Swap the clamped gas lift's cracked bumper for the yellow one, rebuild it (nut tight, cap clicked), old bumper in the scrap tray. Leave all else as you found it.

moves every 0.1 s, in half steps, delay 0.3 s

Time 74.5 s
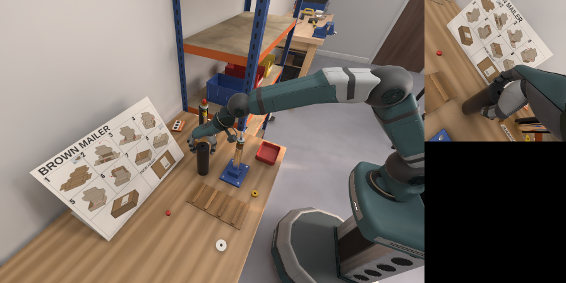C544 R494635380500600501402499519064t516507624i526585625m507586626e606557361

Rt500502500i500499500
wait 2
R500488500
R500470500
R502448499
R502434499
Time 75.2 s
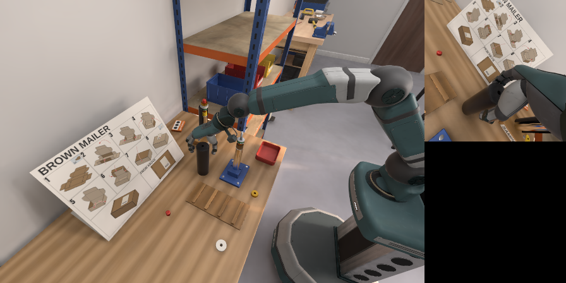C544 R494635380500600501402500519067t515506624i524587626m506587625e606557361

R500440500
R500458500
R500482500
hold
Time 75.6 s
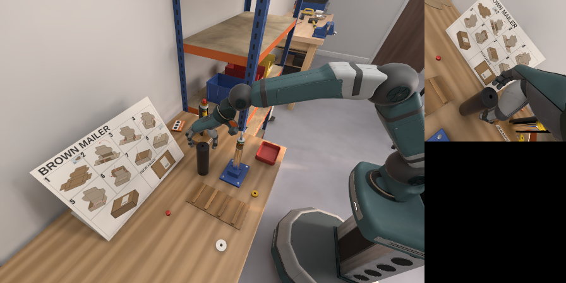C544 R494624380499600501402499519067t515506624i524587626m506587625e609555361

R500500500
hold
hold
Rt500498500i499503500m500495499
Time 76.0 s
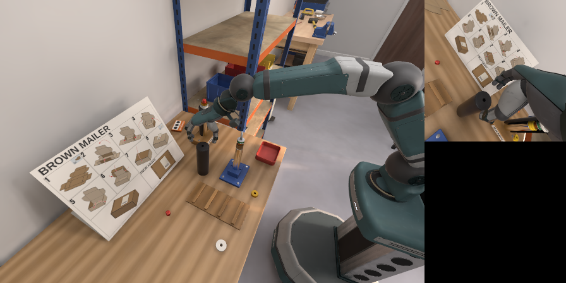C544 R494620380500600501402499519067t515506624i524587626m506587625e609555361

Rt500493501i496509501m499478490
Rt500487500i494515499m499464472
Rt500485499i493514498m500465460
Rt500489498m502480463
hold
Rm500499491
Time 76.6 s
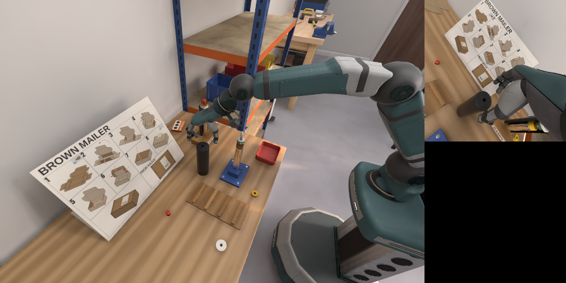C544 R494620380500600501402500519067t515496625i519600625m504556605e609555361

Rm500500497
R500498500t500505502i499490502
R504490496498502501500t500512501i499483499m500500499
R511478490496504502500t500512501i500485497
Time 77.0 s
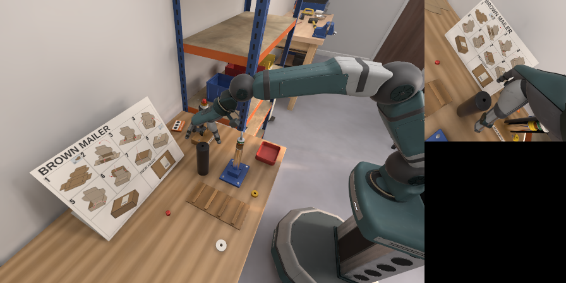C544 R494620380500600501402500519072t515488623i516606624m506543576e609555361

R518468487t500511500i500488488
R521462485496502502500t500506499i501488484
R522462482496504500500t500503497i501489487
R525464483496504500500t500506493i501492494
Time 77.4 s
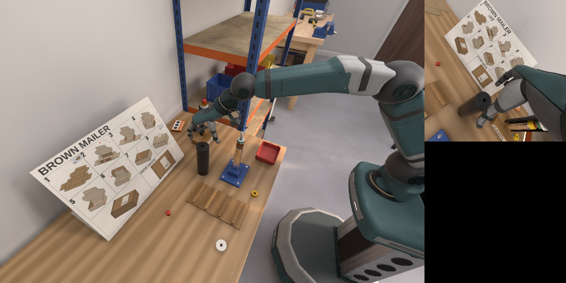C544 R496616378499600499402499520048t515502626i515585620m506544574e612553360

R525464483496504500500t501511485i501498499
R528466484496504500500t500511484i500498500
R530468485496504500500t500509489
R535472485495506503500t499499502i500496499
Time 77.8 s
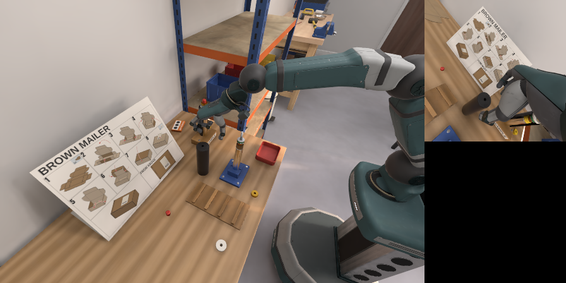C544 R500610375498600496403499523036t516508620i516574607m506544574e618548358

R539480489496506502500t501509499i502489496m500500497
R544488494496506500500t500503498i500499500m500500499
R545496500496508500500t501512494i501494498m500500498
R545502505496510500500t500499498i499506502m500500502
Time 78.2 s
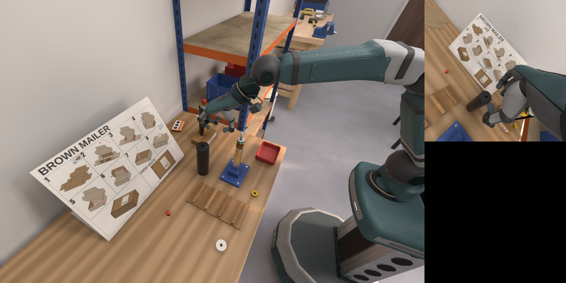C544 R507603372496600493404498526026t516517610i517571607m506544574e626544356

R546506511494510501500
R544510516494512501500t500496501
R543512519494514501500
R539512521494514501500
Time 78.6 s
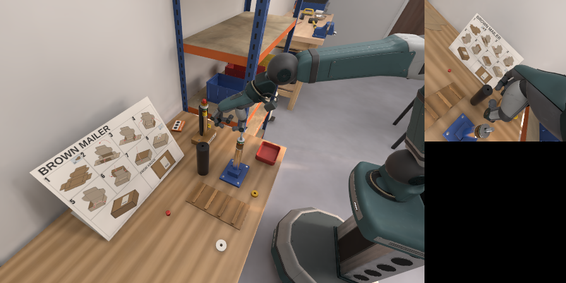C544 R516603372496599490405499532017t516524606i517569606m506543573e635540355

R535510521494514501500
R527508518496512500500
R516504510498506501500
hold
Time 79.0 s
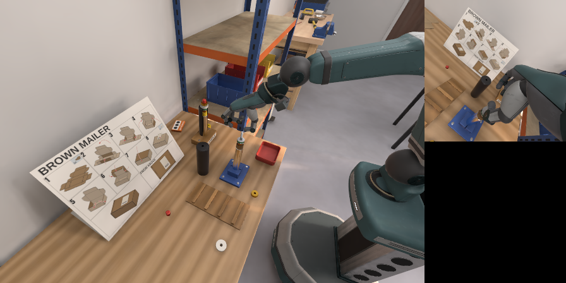C544 R525605375493599486409500541021t516522607i517572607m506544574e642538355

hold
hold
R498518501
R500536500
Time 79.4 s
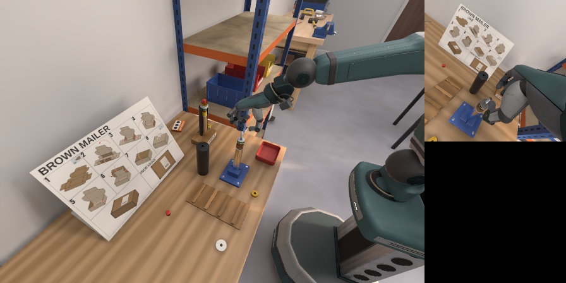C544 R528606377492598484411499545021t516522607i517572607m506544574e644538355

R498552501
R501558502
R501550502
R500534500
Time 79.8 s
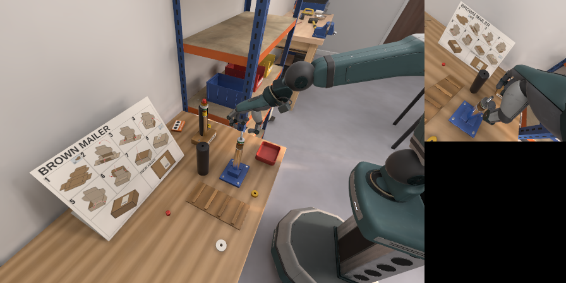C544 R527611377492598484411500545021t516522607i517572607m506544574e642538355

R500516500
hold
hold
Rt501505500i501495501
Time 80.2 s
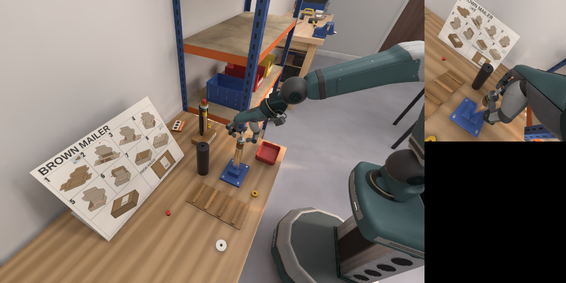C544 R527620377492598485411500545021t516522607i517572607m506544574e640539356

hold
Ri501495500
Ri500494500
Rt500501500i500494500
Rt500499500i500499500
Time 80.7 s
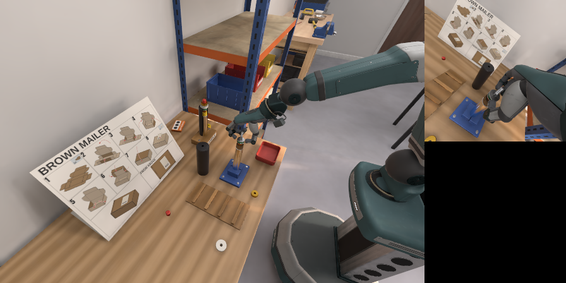C544 R527620377492598485411500545015t517526607i518568608m506544574e640539356

Rt500500499i501499498m500500499
Rt500502499i501498498m500500497
Rt500502499
Rt500503499i500496499m500500497
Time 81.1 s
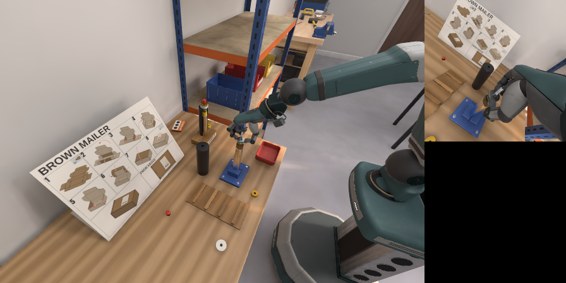C544 R527620377492598485411500545014t517526607i518565608m506544574e640539356

Rm500500497
Ri500496499m500500497
Rm500500497
R500500500m500500497
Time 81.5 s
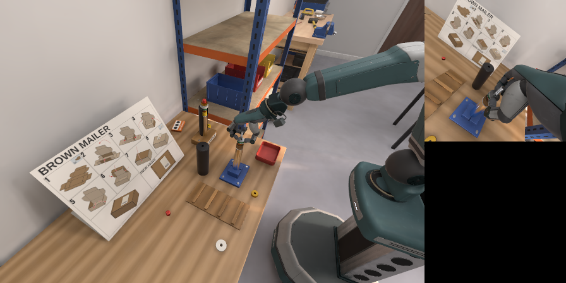C544 R527620377492598485411500545011t517528606i518563607m506544571e640539356

R500488500m500500497
R500472500
R500444500t500500499i501498499
R502428499m500500501
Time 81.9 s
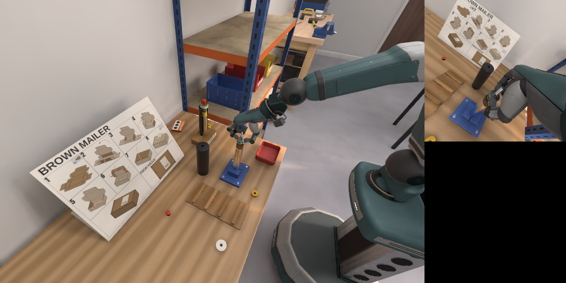C544 R527620377492598485411500545011t517528606i518563607m506544567e640539356

R500436500m500500502
R500458500
R498480501
R500494500
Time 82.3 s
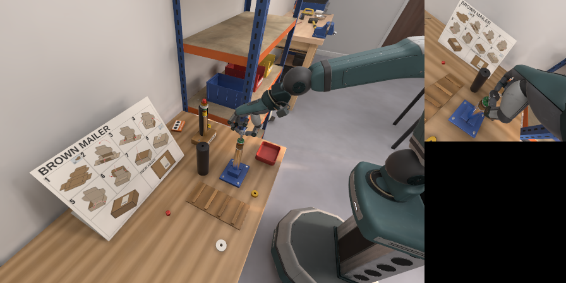C544 R528608377492598485411499545011t518527606i518563607m506544566e643538355

hold
hold
R503500514500504500500
R507506532500508500500
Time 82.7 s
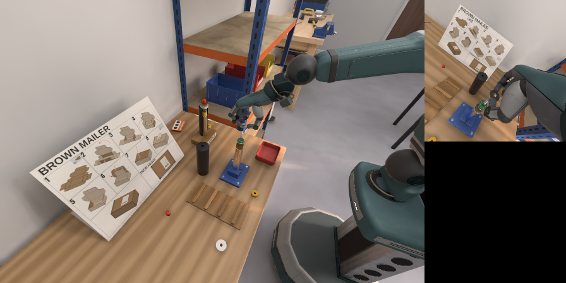C544 R527604377492598485411500545011t518527606i518563607m506544567e644538355

R511522557500512500500
R513542572500514500500
R514568569499514498500
R512586556500512500500
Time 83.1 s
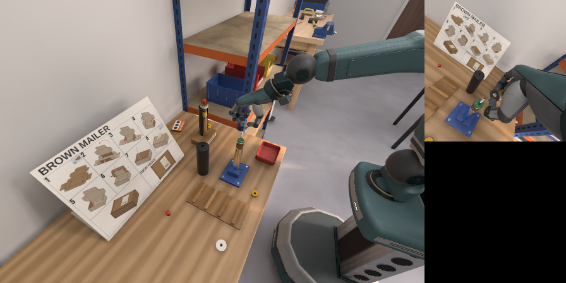C544 R529606383491598485413500549011t518527606i518563607m506544567e643538356

R511600544500508500500
R509604536500506500500
R507604532500506500500
R507604528500506500500
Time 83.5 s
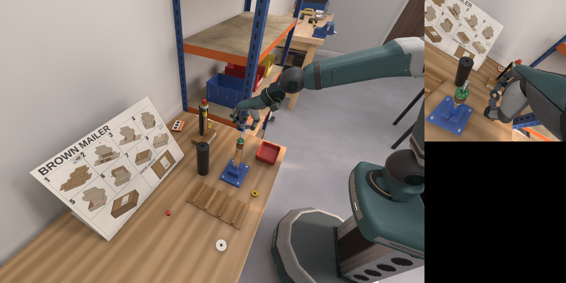C544 R531623395490598485418500557011t518527606i518563607m506544567e638539359

R507606528
R507604528501504502500
R505602524501504502500
R504594518500504500500
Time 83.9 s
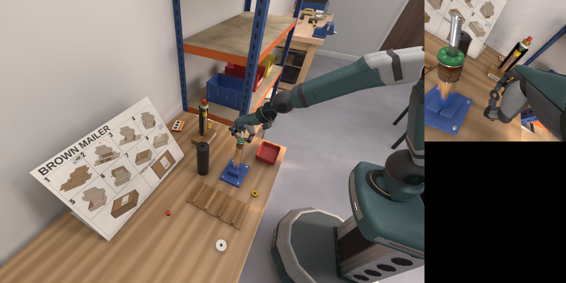C544 R532645401490598486420501560011t518527606i518563607m506544567e629543365

R503572510
R502546504
R501526502
R501516502
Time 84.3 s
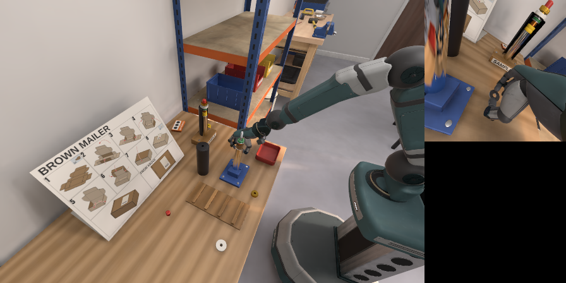C544 R533665404490598486422501562011t518527606i518563607m506544567e619550371

R500508500i500499500
Rt500499500i500501500
R500500500t500496501i500503500
Rt499494500i499506500
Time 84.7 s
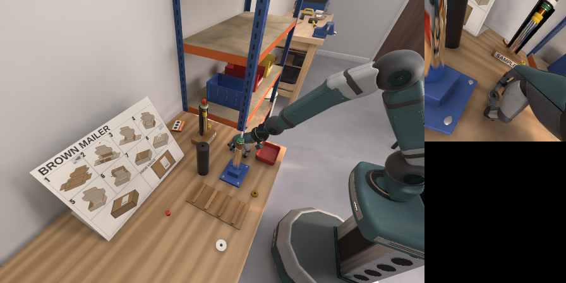C544 R533669404489598486422500562011t518527606i518563607m506544567e616552372

Ri499508500m500500503
Ri499506500m500500505
Ri499503500m500500505
Rt500500501
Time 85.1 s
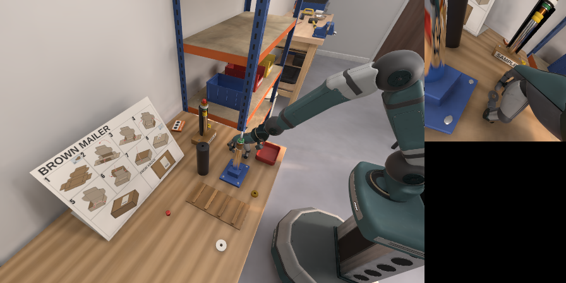C544 R533669404489598486422500562020t517522606i518569607m506544568e616552372

Rm500500502
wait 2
R500482500
R501462497
R503430487500498500500
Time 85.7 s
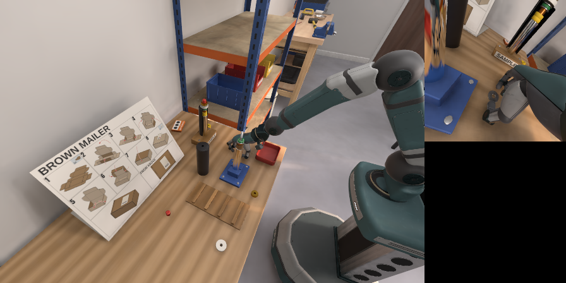C544 R533669404489598486422500562022t517521607i517572607m506543574e616552372

R504408476500496500500
R506394468500494500500
R506392463500494500500
R505390462500492500500
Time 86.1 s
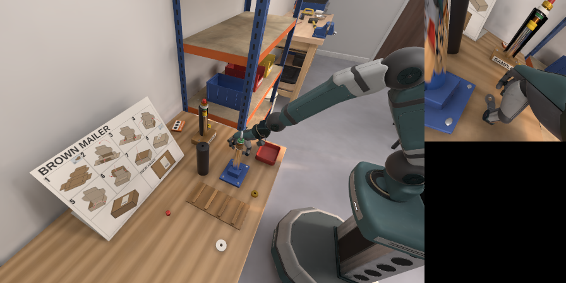C544 R533658403489598486421500561022t517521607i517572607m506543574e624546367

R505390460500492500500
R505390460499492498500
R505392460499492498500
R500396455500492500500
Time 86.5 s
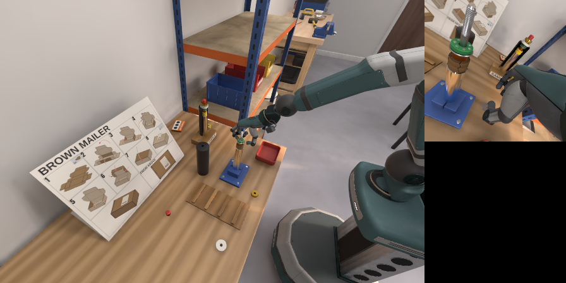C544 R535635395490598486418499557022t517521607i517572607m506543574e638539360

R491404451498490501500
R477432449500490500500
R464466451499488498500
R463506461499490498500
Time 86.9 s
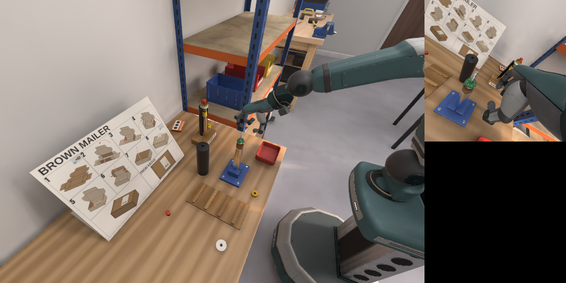C544 R535613387491598485415500552022t517521607i517572607m506543574e648537355

R471536472500494500500
R483556484
R495564494
R499552498
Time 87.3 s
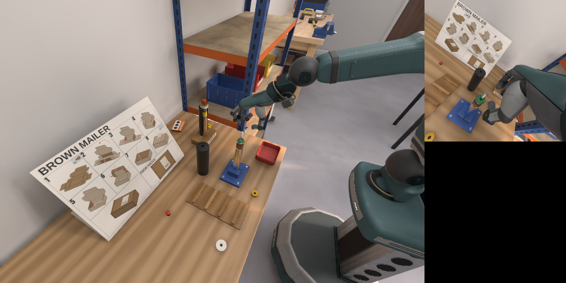C544 R529608378493599485411500546022t517521607i517572607m506543574e643538355

R502534499500500500500
R502516499
hold
hold
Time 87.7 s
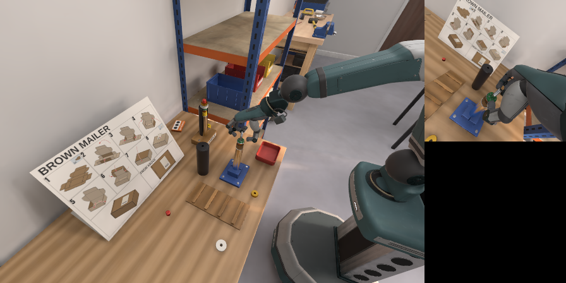C544 R527620377492598484411500545022t517521607i517572607m506543574e640539356

Rt501505500i501495501
hold
Ri500495500
Rt500502500i500494500
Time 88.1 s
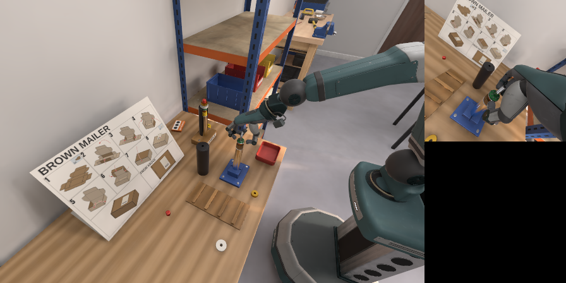C544 R528621377492598484411500545020t517522607i517571608m506543574e639539356

Rt500502500i501494500
Rt500502500i501495500
Rt500503500i500500499
Rt500504500
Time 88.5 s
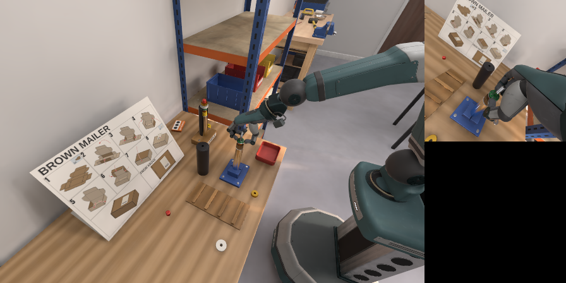C544 R528621377492598484411500545012t517527607i518564609m506543574e639539356

Rt500500499i500496498
Rt500501498i501493498m500500497
hold
Ri501495498m500500497
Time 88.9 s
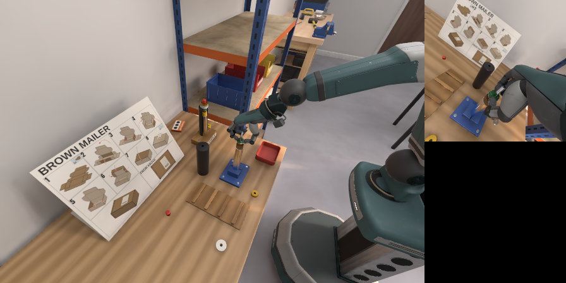C544 R528621377492598484411500545010t517529607i518564608m506543574e639539356

Rm500500497
Rm500500497
Rm500500497
R500498500
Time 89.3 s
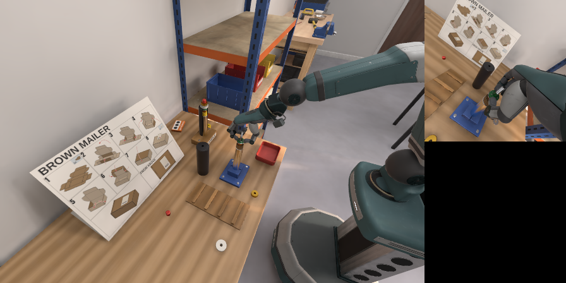C544 R527621377492598484411500545010t518529606i518563608m506544570e639539356

R500486500m500500497
R500468500
R502442499t499500500m500501499
R502426499i501496499m500501501
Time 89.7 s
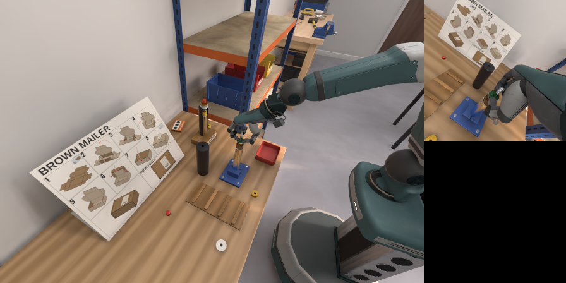C544 R527620377493598484411501545010t518529606i518563608m506544567e640539356

R500434500t500501500m500500502
R498456501i500499500
R498480501t501504501i500496501m500499508
R500492500t500505501
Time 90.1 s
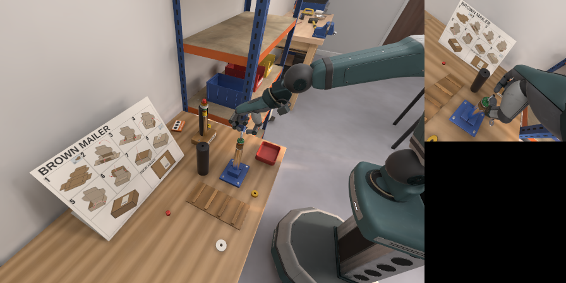C544 R528607377492598484411500545008t517529606i519559607m506544566e643538355

Ri500496500
Rt500504500i501495500
Rt500503500
Rt500503499i500497500
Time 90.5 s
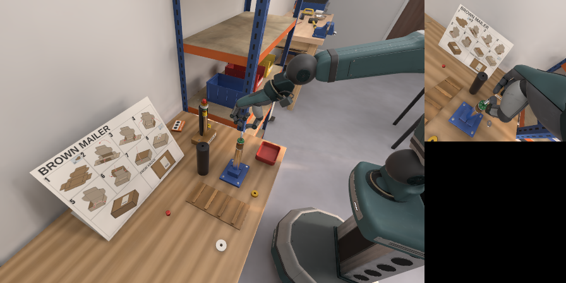C544 R527604377492598484411500545000t517534607i519556608m507543574e644538355

Rt500503499
Rt500491500i498514500
Rt499484501i497521500
Rt499486501
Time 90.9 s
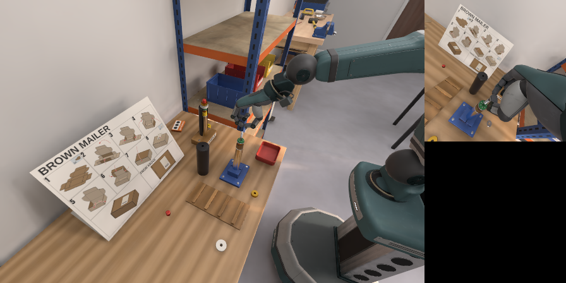C544 R527604377492598484411500545000t517537606i519552608m507543574e644538355

Rt499492501
Rt500497499
hold
R500504500
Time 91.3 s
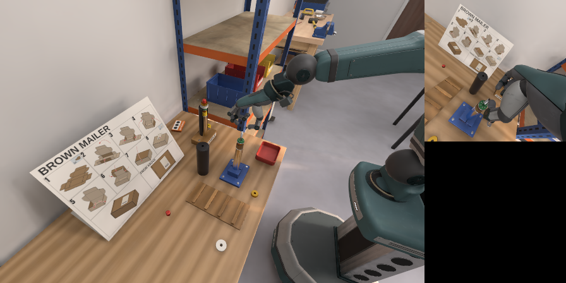C544 R527604377492598484411500545020t516522608i517572608m506543574e644538355

R500514500
R500532500
R500554500
R500562500
R501554502
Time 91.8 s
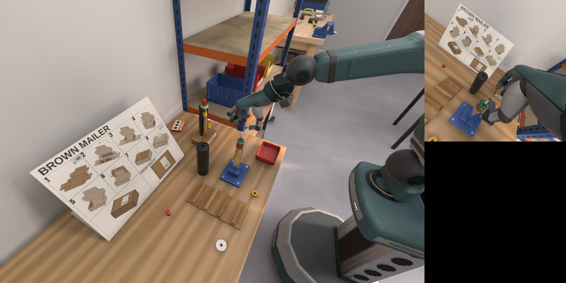C544 R527606377492598484411500545022t517521606i516573608m506543574e643538355

R503540501
R502528499
R500518500
hold
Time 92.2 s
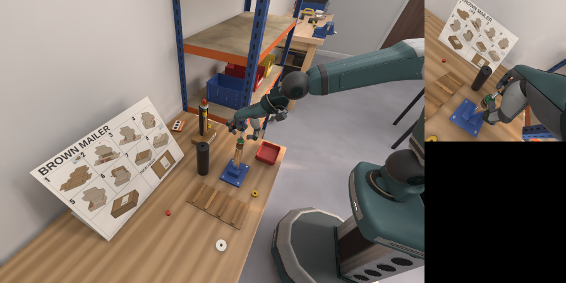C544 R528618377493598484411500545022t517521606i516573608m506543574e640538356

hold
Rt501505500i501495499
hold
R500500500t500504500i501495500
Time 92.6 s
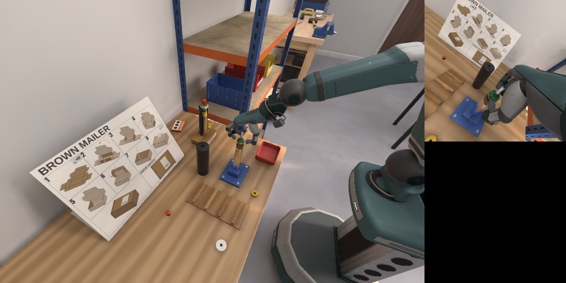C544 R527621377492598484411500545022t517521606i516573608m506543574e639539356

Ri501495500
Rt500501500i501495500
Rt500502500i500495500
Rt501503500i500498500
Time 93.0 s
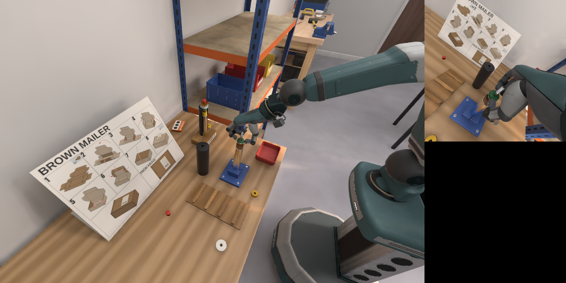C544 R528621377492598484411500545014t517526606i518567608m506543574e639539356

Rt500504500i499501500
Rt500504500i500501500
Rt500500499i501497499
Rt500501499i501494498m500500497
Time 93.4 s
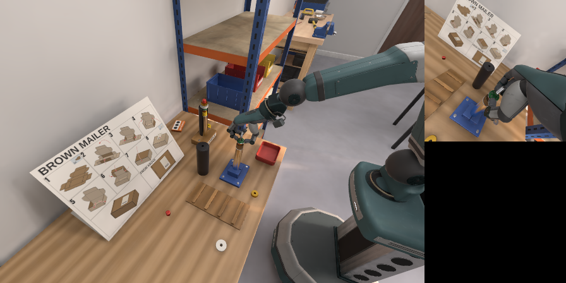C544 R527621377492598484411500545010t518529607i518563608m506543574e639539356

Rt500502499
Rt500504498i500495498m500500497
Rm500500497
Rm500500497
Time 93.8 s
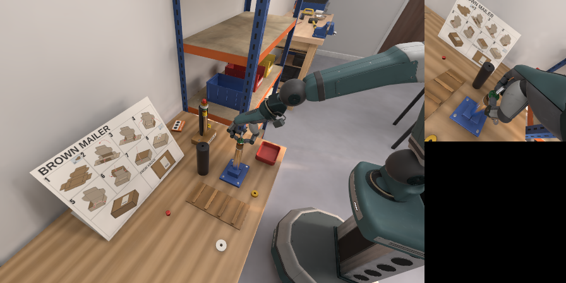C544 R527621377492598484411500545009t517529606i518563608m506543573e639539356

Rm500500497
Rm500500497
R500500500
R500494500m500500497
